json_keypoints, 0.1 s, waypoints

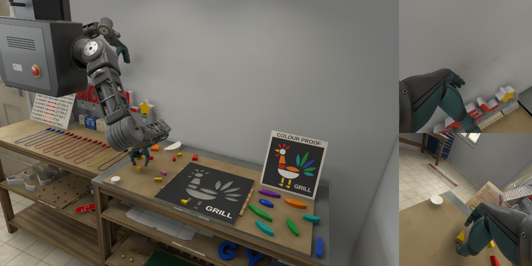R 214 -292 64, 0 0 -100, -21 98 0, 30, tips 15 16 125, 15 78 126, 6 44 74, -10 41 66. L 541 61 481, 0 0 -100, -100 0 0, 96, tips 15 12 123, 21 -106 124, 4 -106 125, -13 -107 122. Base. Camera -759 -1003 737, 85 35 -38, 41 -91 7
{"right": {"points": [213.8, -292.0, 184.0, 219.4, -316.6, 64.0, 209.0, -267.3, 64.1], "thumb": [14.9, 15.5, 124.5], "index": [15.0, 78.2, 125.8], "middle": [6.4, 43.7, 73.9], "ring": [-10.0, 40.5, 65.8]}, "left": {"points": [540.6, 61.2, 601.3, 482.6, 61.3, 481.3, 598.6, 61.3, 481.3], "thumb": [15.1, 12.0, 123.1], "index": [21.1, -105.7, 124.2], "middle": [4.0, -106.2, 125.3], "ring": [-12.5, -106.9, 121.6]}, "base": [0.0, 0.0, 0.000]}

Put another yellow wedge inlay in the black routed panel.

{"right": {"points": [218.1, -279.1, 174.8, 224.3, -303.0, 54.7, 213.3, -253.8, 54.9], "thumb": [14.9, 15.1, 124.5], "index": [15.0, 78.4, 125.7], "middle": [6.4, 43.7, 74.0], "ring": [-10.0, 40.6, 65.9]}, "left": {"points": [540.7, 61.1, 601.4, 482.7, 61.0, 481.4, 598.7, 61.1, 481.3]}, "base": [0.0, 0.5, 0.000]}
